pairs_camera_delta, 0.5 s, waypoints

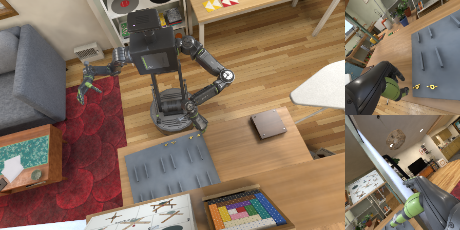R -490 -114 1243, 68 67 -31, -72 51 -47, 96, tips 15 -12 123, 21 106 124, 4 106 125, -13 107 122, -28 104 102. L 175 97 1336, 14 40 91, -68 -63 38, 9, tips 15 -29 124, 15 -64 125, 7 -43 74, -10 -40 66, -21 -39 60. Base. Camera 2226, -14 -40 -91

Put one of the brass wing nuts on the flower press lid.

R: position x=+0 y=+0 z=+0 rotation rx=+0.0 ry=+0.0 rz=+0.0 | L: position x=+10 y=+14 z=+41 rotation rx=-0.1 ry=-0.2 rz=-0.4 grip=+1 thumb thumb_x=+0 thumb_y=-1 thumb_z=+0 index index_x=+0 index_y=+1 index_z=+0 middle middle_x=+0 middle_y=+0 middle_z=-1 ring ring_x=+0 ring_y=+0 ring_z=+0 little little_x=+0 little_y=+0 little_z=+0
